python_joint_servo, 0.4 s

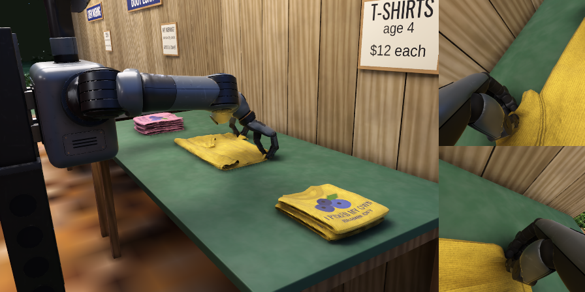R joints 84 22 -93 73 55 -81 113, 677 1 15, 0 -1 -100, 81 -59 1, 0, tips 17 46 119, 25 59 123, 6 58 122, -14 58 121. L joints 50 45 -37 66 68 -57 -10, 739 280 16, 1 0 -100, -88 47 -1, 0, tips 17 -43 120, 25 -58 123, 6 -58 123, -13 -56 121. Torso joints 566. Base. Camera -75 -1062 441, 45 85 -29, 88 -48 -4
right.servo_j([1.467, 0.387, -1.623, 1.272, 0.968, -1.412, 1.964])
right.gripper.move(0.000)
right.move_thumb(0.017, 0.046, 0.119)
right.move_index(0.025, 0.059, 0.123)
right.move_middle(0.006, 0.058, 0.122)
right.move_ring(-0.014, 0.058, 0.121)
left.servo_j([0.871, 0.784, -0.651, 1.160, 1.179, -0.989, -0.173])
left.gripper.move(0.000)
left.move_thumb(0.017, -0.043, 0.120)
left.move_index(0.025, -0.058, 0.123)
left.move_middle(0.006, -0.058, 0.123)
left.move_ring(-0.013, -0.056, 0.121)
torso.move(0.566)
base.move(0.000, 0.000, 0.000)

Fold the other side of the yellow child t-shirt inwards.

right.servo_j([1.463, 0.377, -1.624, 1.262, 0.973, -1.411, 1.961])
right.move_thumb(0.020, 0.062, 0.112)
right.move_index(0.024, 0.046, 0.119)
right.move_middle(0.006, 0.053, 0.122)
right.move_ring(-0.014, 0.056, 0.121)
left.servo_j([0.864, 0.786, -0.653, 1.159, 1.181, -0.992, -0.176])
left.move_thumb(0.020, -0.061, 0.112)
left.move_index(0.024, -0.045, 0.118)
left.move_middle(0.006, -0.052, 0.121)
left.move_ring(-0.013, -0.055, 0.121)
